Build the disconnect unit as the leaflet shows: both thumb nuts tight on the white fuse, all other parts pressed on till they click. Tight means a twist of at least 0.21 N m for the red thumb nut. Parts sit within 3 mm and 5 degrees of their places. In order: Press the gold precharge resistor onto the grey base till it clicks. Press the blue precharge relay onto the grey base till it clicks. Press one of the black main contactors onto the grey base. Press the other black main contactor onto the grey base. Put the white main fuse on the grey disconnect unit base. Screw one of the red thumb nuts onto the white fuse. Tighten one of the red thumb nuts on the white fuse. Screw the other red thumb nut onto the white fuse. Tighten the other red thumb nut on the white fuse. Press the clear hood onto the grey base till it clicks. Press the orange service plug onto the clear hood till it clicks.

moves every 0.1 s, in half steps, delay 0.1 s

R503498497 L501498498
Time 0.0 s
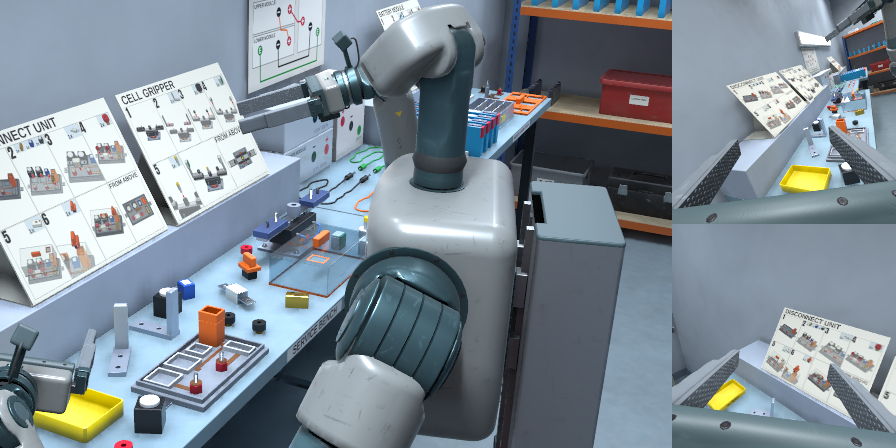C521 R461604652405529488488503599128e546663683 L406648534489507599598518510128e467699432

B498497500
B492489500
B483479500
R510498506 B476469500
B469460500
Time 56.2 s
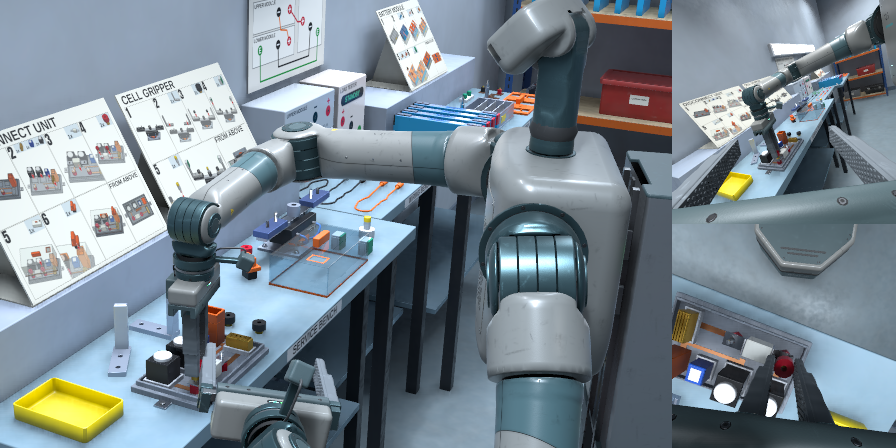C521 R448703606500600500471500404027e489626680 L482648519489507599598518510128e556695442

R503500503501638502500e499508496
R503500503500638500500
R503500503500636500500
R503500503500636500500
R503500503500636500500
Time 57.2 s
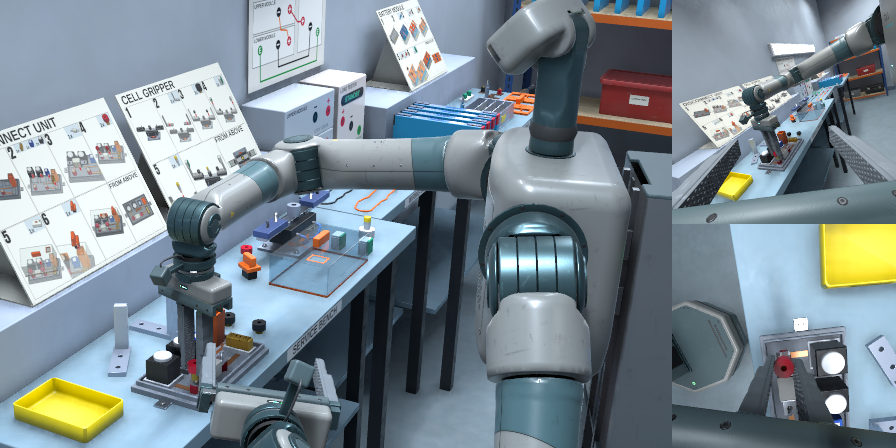C521 R448703606500600500437500578027e490633680 L482648519489507599598518510128e556695442

R503500503501636502500
R503498503501636502500
R503498503500638500500
R503498503500638500500
R503498503500636500500e503516497
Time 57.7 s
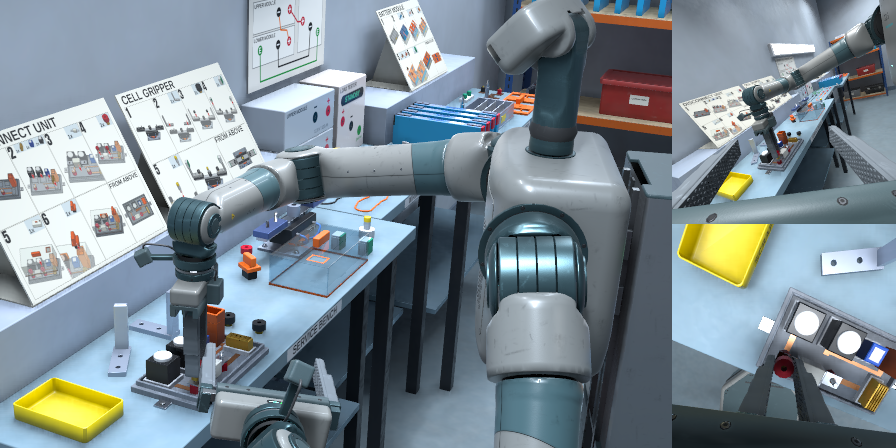C521 R448703606500600500534500594027e491638680 L482648519489507599598518510128e556695442

R503498503500636500500
R503498503500636500500
R503498503500636500500
R503498503500636500500
R503498503500630500500
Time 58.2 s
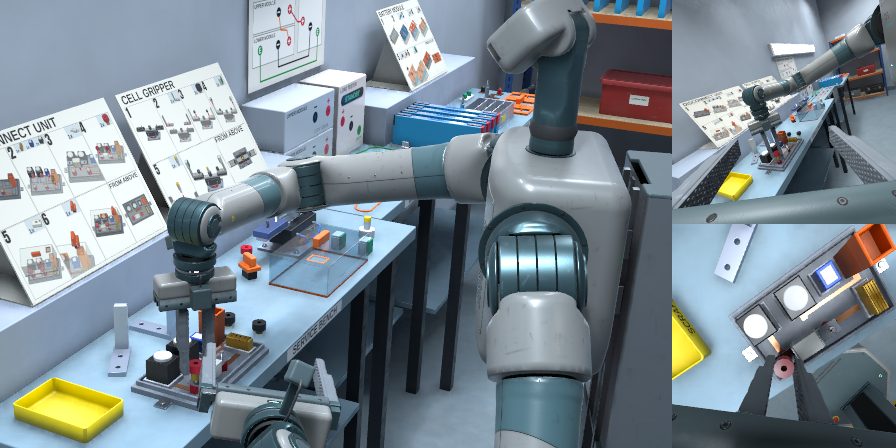C521 R448703606500600500598500520027e491643679 L482648519489507599598518510128e556695442

R503498503500592500500
hold
hold
hold
hold
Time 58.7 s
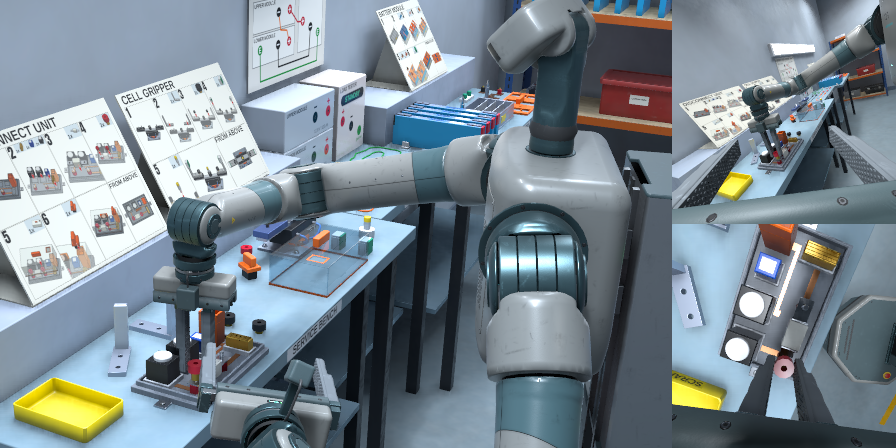C521 R448703606500600500598500479027e492645678 L482648519489507599598518510128e556695442

R503498503500454500510
R503498503500408500500
R502498501500374500500
R502496499500366500500
R502498501500364500500
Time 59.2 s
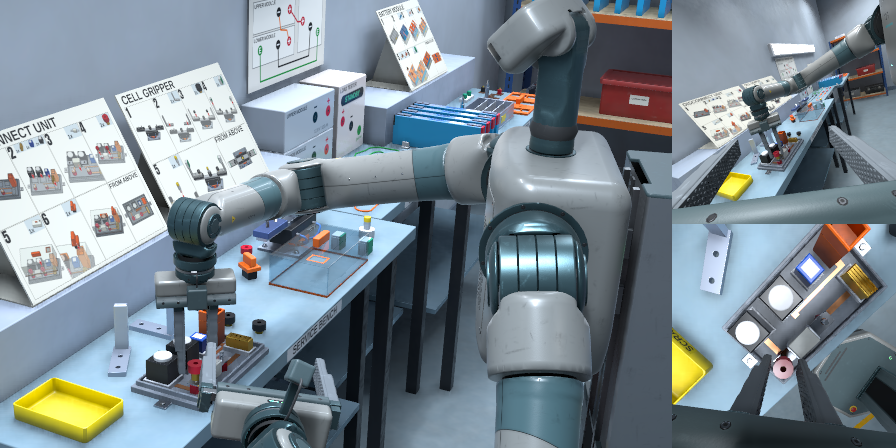C521 R448703606500600500591500541037e491642679 L482648519489507599598518510128e556695442

R501498502500364500500
R502498501500364500500
R502498501500364500500
R502498501498364501500
R502498501500364500500
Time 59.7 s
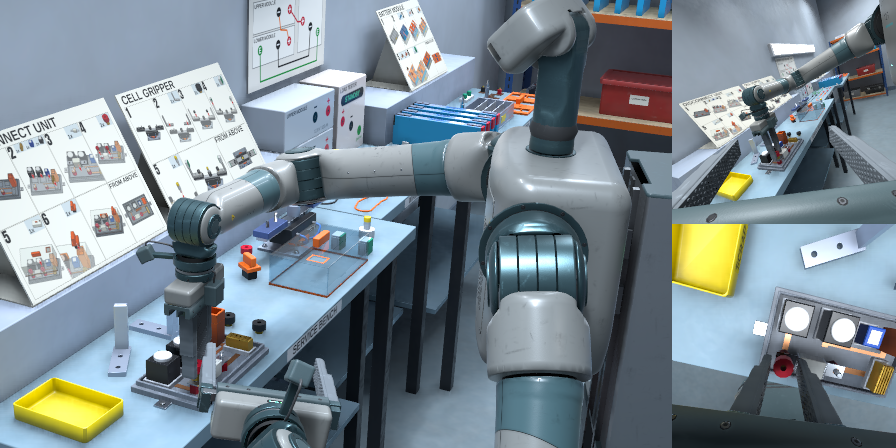C521 R448703606500600501512500599037e490637680 L482648519489507599598518510128e556695442

R502498501500364500500
R502498499500364500500e494474500
R502498501500364500500
R502498501500364500500
R502496501500364500500
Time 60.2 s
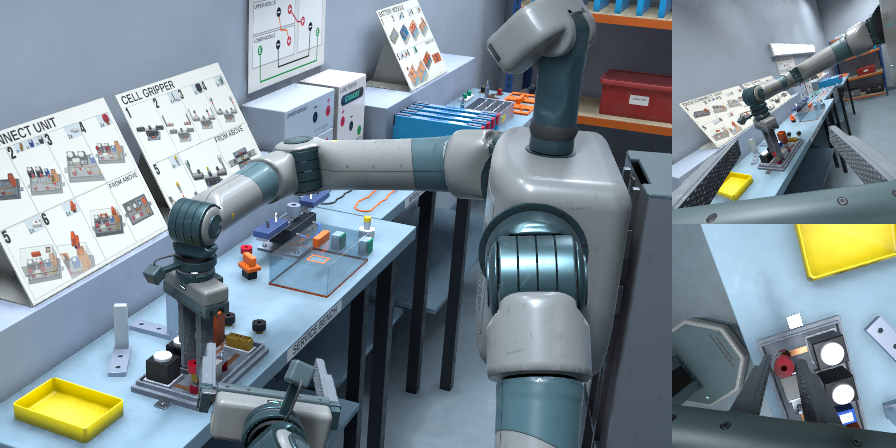C521 R448703606499600501421499562037e489632680 L482648519489507599598518510128e556695442

R502498501499364498500
R501498502499364498500
R501498502500364500500
R502498501500364500500
R504498501500364500500
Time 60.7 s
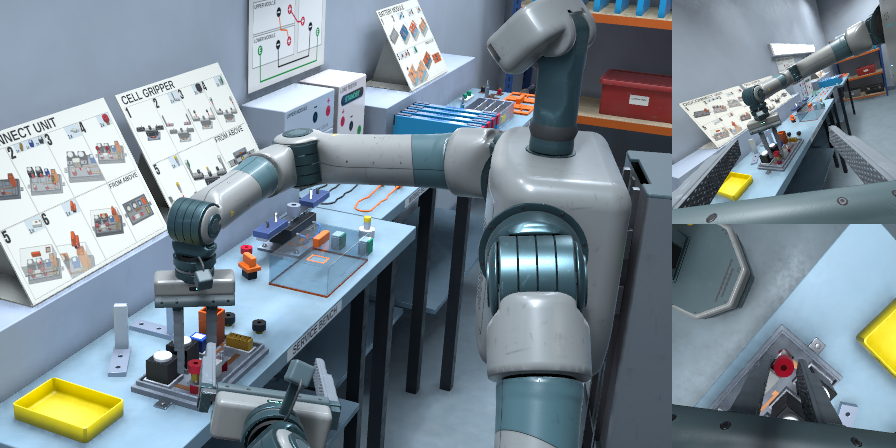C521 R448703606500600500403500474037e489629680 L482648519489507599598518510128e556695442

R502498501500364500500
R502498501500364500500
R501498502500364500500
R502498501500364500500
R502498501500364500500
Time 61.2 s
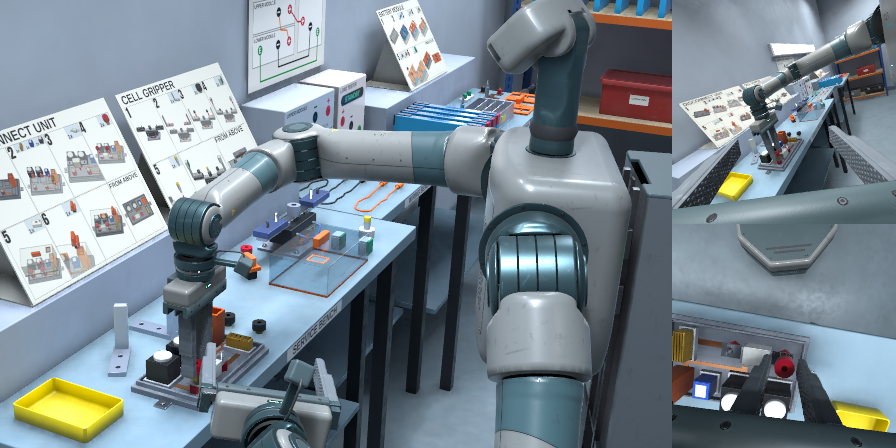C521 R448703606500600500482500402037e489626680 L482648519489507599598518510128e556695442

R502498501502364499500
R502498501502364499500
R502498501500370500500
R502498501500408500500
hold
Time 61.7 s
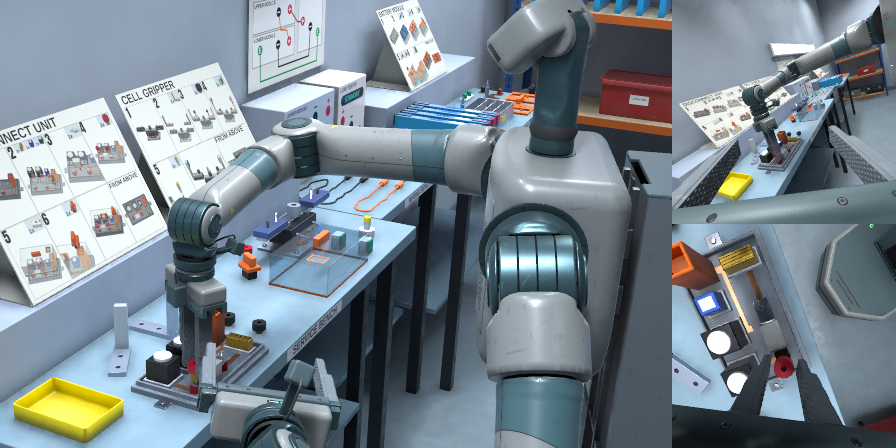C521 R448703606500600500566500425037e488624680 L482648519489507599598518510128e556695442

hold
hold
hold
R502498501500546500463e500500500
R502498501500590500500
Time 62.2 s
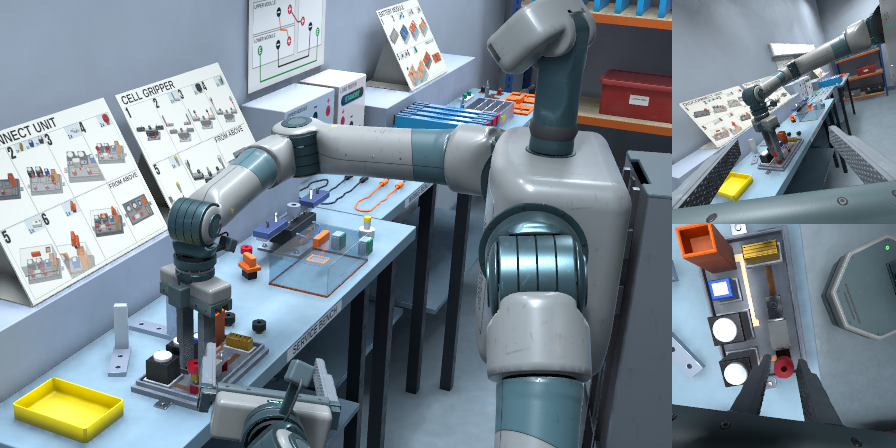C521 R448703606500600500574500432037e488624680 L482648519489507599598518510128e556695442

R502498501500624500500
R502498501498634501500
R501498502498636501500
R501498502500636500500
R501498502500636500500
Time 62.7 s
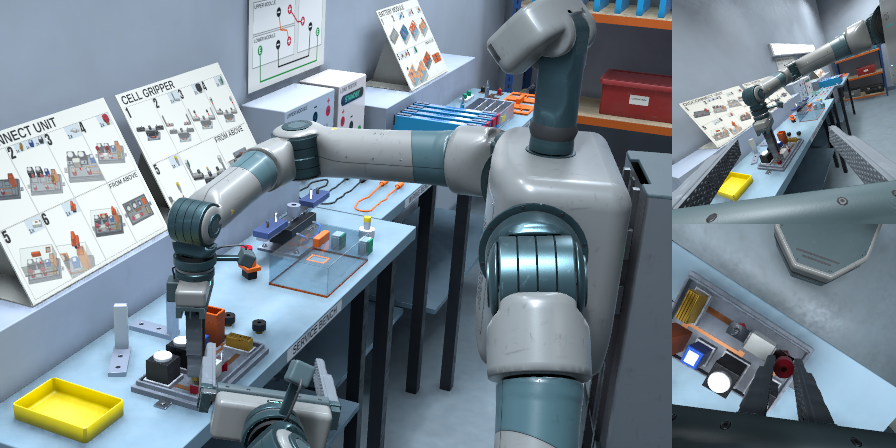C521 R448703606500600500481500402027e488626680 L482648519489507599598518510128e556695442

R501500504501638502500
R501500504501638502500e502510501
R501500504501636502500
R501500504501636502500
R501500504501636502500
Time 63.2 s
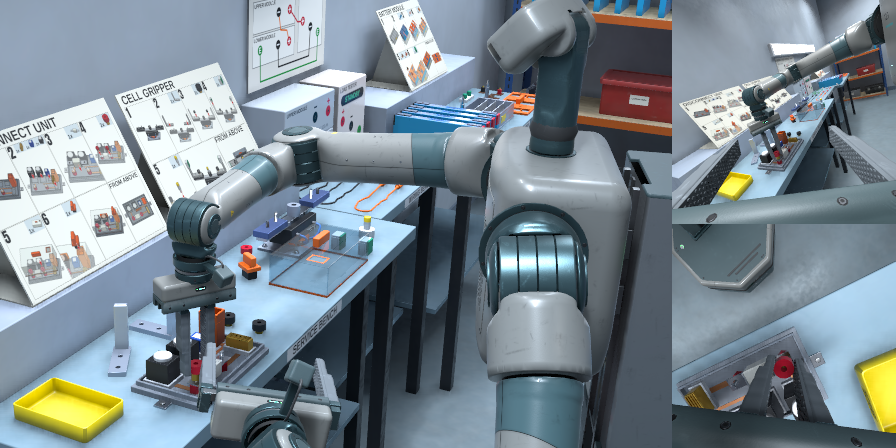C521 R448703606500600500406500466027e489629680 L482648519489507599598518510128e556695442

R503500503501636502500
R503500503501636502500
R503500503501636502500
R503500503501638502500
R503500503501638502500e501514498
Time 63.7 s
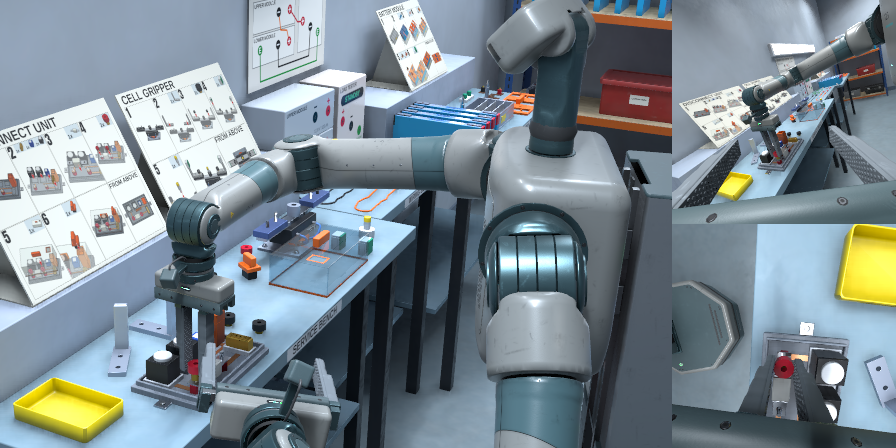C521 R448703606500600500422500563027e490633680 L482648519489507599598518510128e556695442

R503500503501636502500
R503500503500636500500
R503500503500636500500
R505500503500636500500
R505500503500636500500
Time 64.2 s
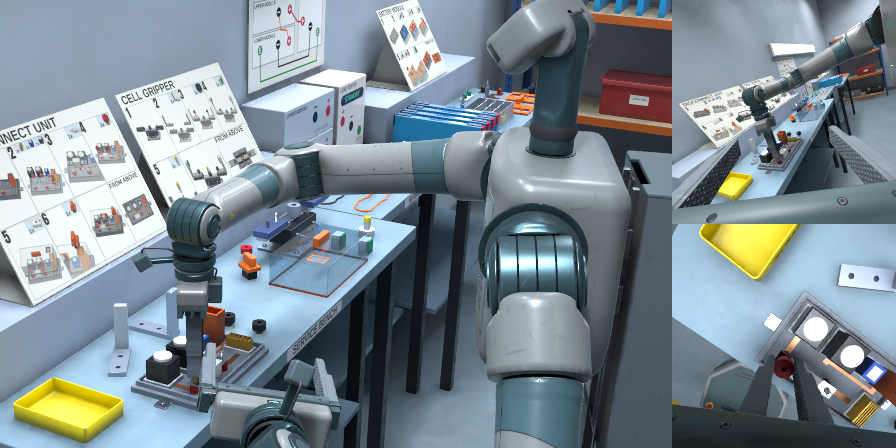C521 R448703606500600500514500599027e490637680 L482648519489507599598518510128e556695442

R505500503500636500500
R505500503500636500500
R504500501500636500500
R504500501500636500500
R504500501500636500500e502520493
